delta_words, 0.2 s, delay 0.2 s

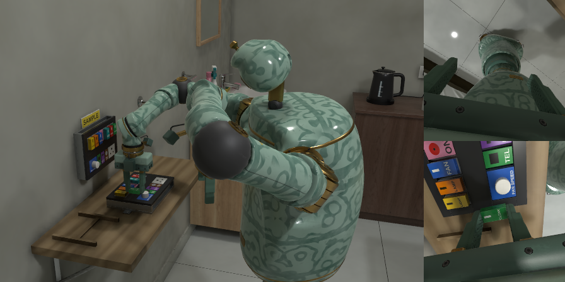R -236 636 1276, 1 100 -1, 98 -1 -21, 37. L -6 455 929, 0 100 0, -15 0 99, 110. Base. Camera 1567, 1 35 94, 100 -2 0

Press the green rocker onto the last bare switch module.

R left 8 away 124 tipaway 1 cw 2 close 11 L right 0 tipaway 0
